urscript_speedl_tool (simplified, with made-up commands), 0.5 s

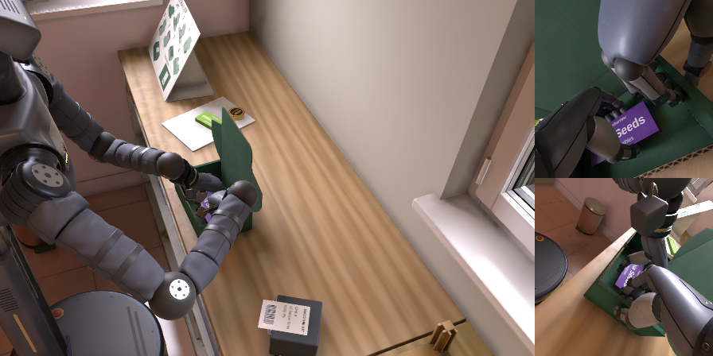R -93 1061 938, 0 100 0, -51 0 86, 6, tips 15 35 125, 21 56 126, 4 56 124, -12 54 121, -27 52 110. L -123 1105 1037, 0 100 0, -90 0 -44, 53, tips 15 -10 124, 21 -77 125, 4 -78 125, -12 -78 122, -28 -90 109. Base. Camera 1945, 3 69 73, 100 -4 0

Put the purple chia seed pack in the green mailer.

right: speedl(in_tool([0.000, 0.000, 0.000, 0.00, 0.00, 0.00]), a=5)
right: rq_move(255)
right: set_thumb([0.000, -0.002, 0.000])
right: set_index([0.000, 0.000, 0.000])
right: set_middle([0.000, 0.000, 0.000])
right: set_ring([0.002, 0.005, 0.002])
right: set_little([0.000, 0.000, 0.000])
left: speedl(in_tool([0.000, 0.000, -0.003, 0.00, 0.00, 0.00]), a=5)
left: rq_move(96)
left: set_thumb([0.004, 0.038, 0.002])
left: set_index([0.001, -0.024, 0.002])
left: set_middle([0.000, -0.015, 0.002])
left: set_ring([0.000, -0.014, 0.002])
left: set_little([0.000, -0.007, -0.003])
set_base([0.000, 0.000, 0.000])
